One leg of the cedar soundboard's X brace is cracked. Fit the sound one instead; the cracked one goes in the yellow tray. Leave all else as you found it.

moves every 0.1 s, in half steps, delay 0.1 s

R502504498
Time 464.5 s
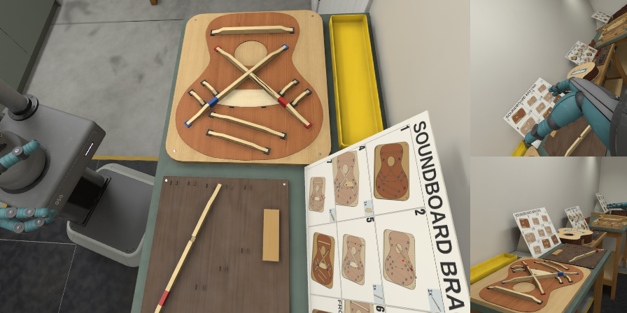C568 R425581274592507539538509408081t513490603i518589604m503590605e316567333

B504501503
B514502512
B528505524
B542508535
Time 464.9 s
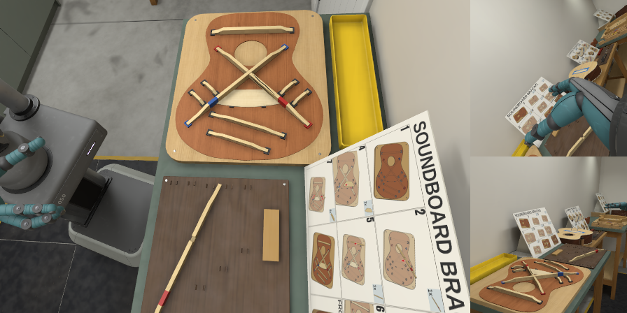C568 R429581276591507541541509409081t513490603i518589604m503590605e318567332

B552510543
B559512549
B561513552
B560512551
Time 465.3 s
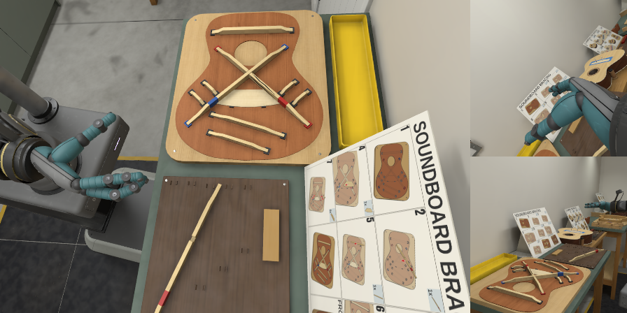C568 R456581287585507552552509415081t513490603i518589604m503590605e336567329

B555511547
B547509540
B535507530
B521504518
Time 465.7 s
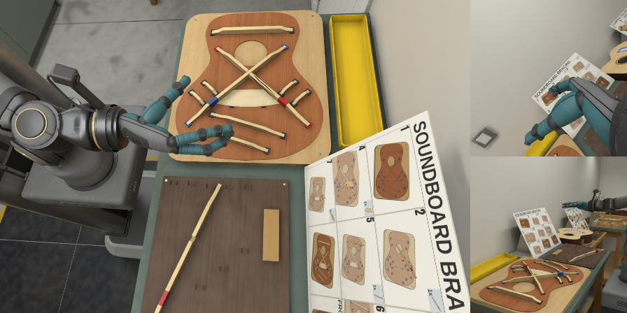C568 R481582301577508563562509422081t513490603i518589604m503590605e357567328

R496500498
hold
hold
hold
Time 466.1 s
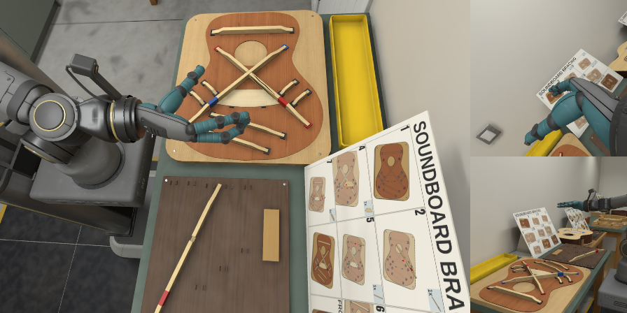C568 R484581304576507564564509424081t513490603i518589604m503590605e362567328

hold
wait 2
Rm500497500
Ri498500500m500480498
Ri496500500m501457483
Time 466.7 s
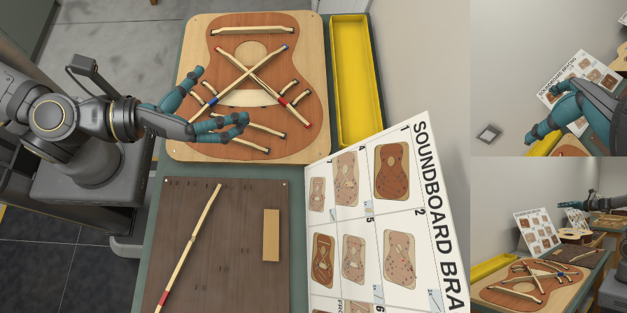C568 R484581304576507564564509424081t513490603i518589604m503589605e362567328

Ri495500500m502452463
Rm501468462
Rm501487475
hold
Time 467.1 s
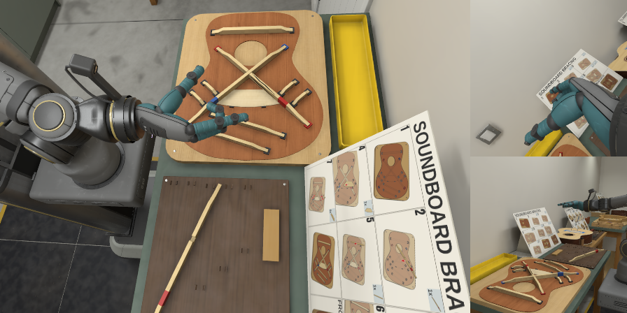C568 R484581304576507564564509424062t513490603i513588604m505539574e362567328

Rm500499495
hold
R506508501498500502500
R517522508493496507500
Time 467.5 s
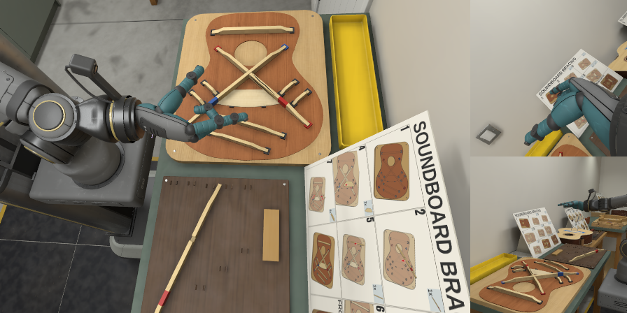C568 R484581304576507564564509424060t513490603i513587604m505537563e362567328

R532546521481492516500e534484497
R550574537471484527500e556476495
R561604552461476536500e577472488
R567628568458466542500e594470477
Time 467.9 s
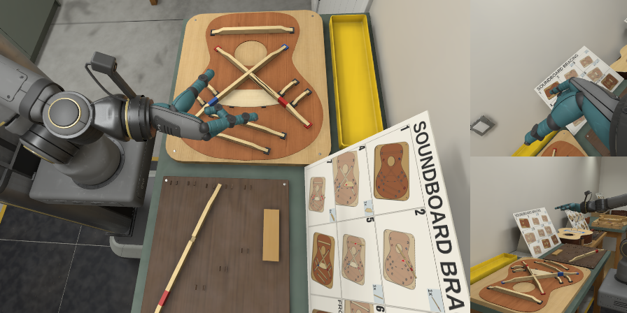C568 R489588307572519566566507426060t513490603i513587604m505537562e367565327

R564646580456458543500e607472465
R555652593460448540500e614478453
R544644604465440536500e615488438
R531624613474436527500e610498429
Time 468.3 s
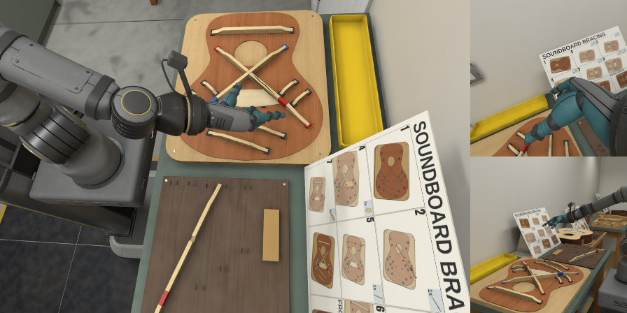C568 R499612321547553571580508441060t513490603i513587604m505537562e385560322

R519594615483436516500e599508422
R513560609492440505500e585516419
R510526598500446496500e569520421
R508500582505456489500e551524429
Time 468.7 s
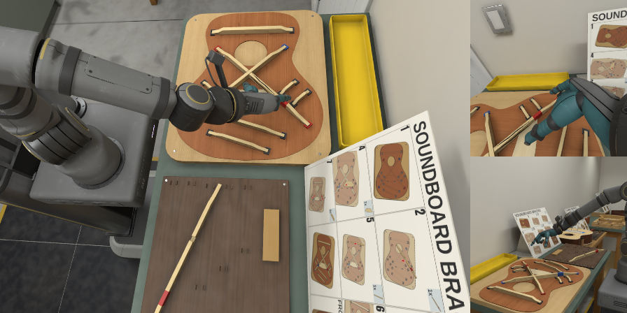C568 R502631341511566575596514474060t513490603i513587604m505537562e403561308

R506486562507466487500e537522442
R506484540507476489500e524518457
R504488522e514510475
R503494510502494496500e505504489
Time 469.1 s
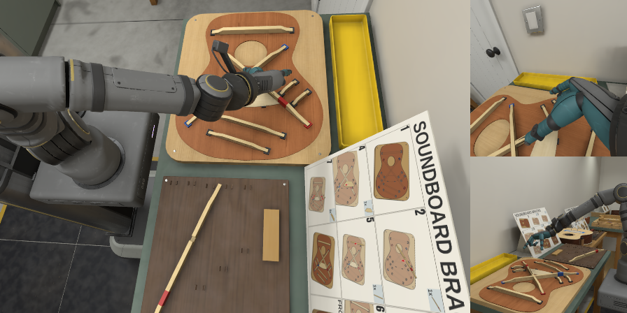C568 R503630353498563577600508497060t513490603i513587604m505537562e411565297

hold
R500502500
hold
hold
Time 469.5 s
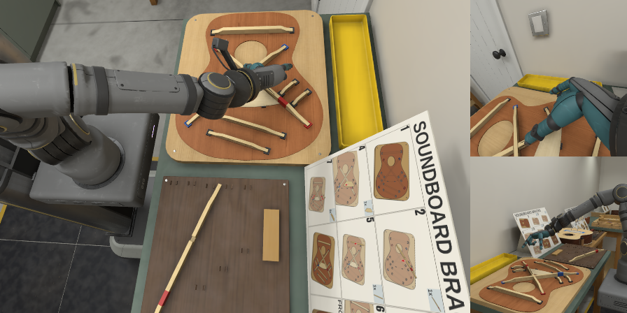C568 R503629355497563578600506499060t513490603i513587604m505537562e412565296

hold
hold
R500504498
hold
hold
R502504498
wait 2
R499504510500504500500t500501501i500498501
R496508520500510502500t500507501i500493501
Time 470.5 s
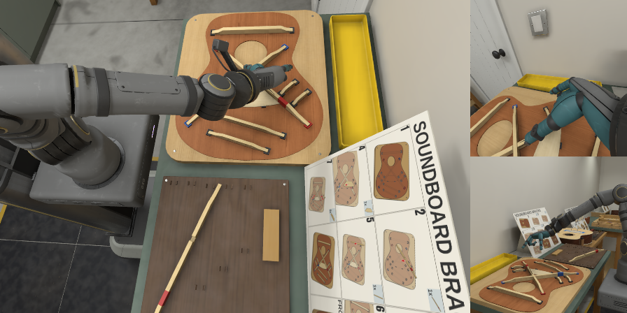C568 R503629354497563578600506499060t513490603i513587604m505537562e412565296

R493514535500518504500t500511501i500488501
R492516545498524504500t500512501i500488500
R487520552499530508500i500490500
R481524556499534510500t500507500i500489500
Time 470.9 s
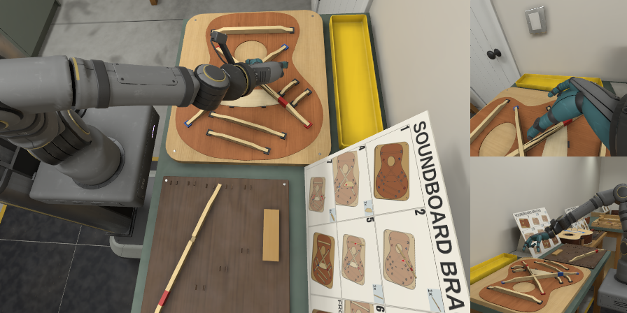C568 R503631360502563578599508491046t513498605i513576606m505537562e411565297

R475528551499538512500t500504498i500489500
R468530543499540512500t500507499i500489500
R463528530499542506500t500508500i500495500e511506491
R458526522496542500500t500510500i500494500e508502501
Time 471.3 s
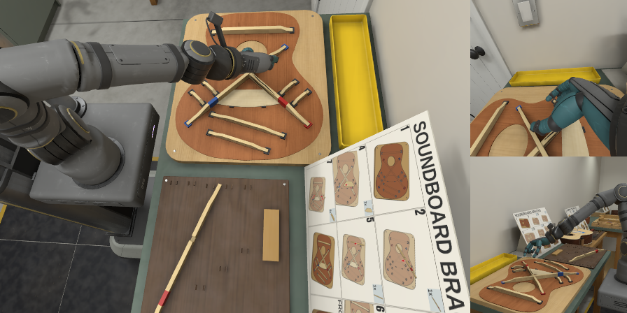C568 R499634369515564575594514469031t513507605i513564606m505537562e412565299

R457524512493540493500t500511500
R454524505491538489500t500500499i500497500
R451524495489538487500t500507499i501489498m500500499
R451524489487536487500t500501500i500499500m501500500
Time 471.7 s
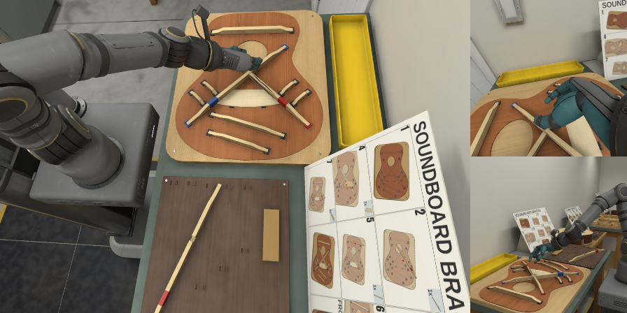C568 R492639371534566567584511447018t513517605i513558606m505537562e413564301

R456526484487532489500t500504500
R464530483491526493500i500501500m500500501
R473528487494520497500t500503500i500502500
R481522490496514498500
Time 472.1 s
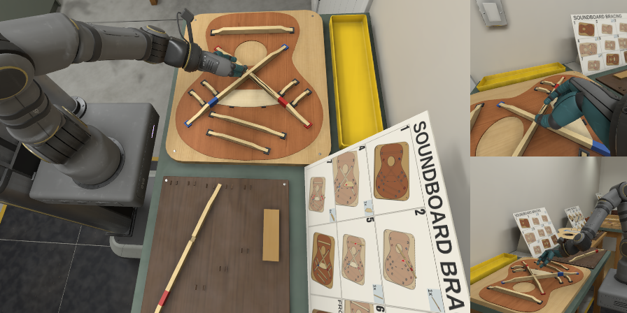C568 R485643369551567554572501431015t513519604i513556605m506537562e412563308

Ri499502500
R498508496
hold
hold
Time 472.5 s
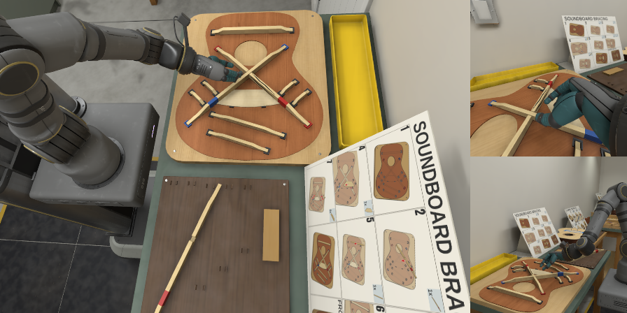C568 R482645367555567550568499426013t513521604i513557605m505537563e414564309

hold
R504516498500500502500t499501500i500499500
R506532495498500504500i500498500m500500499
R507548493t499502500
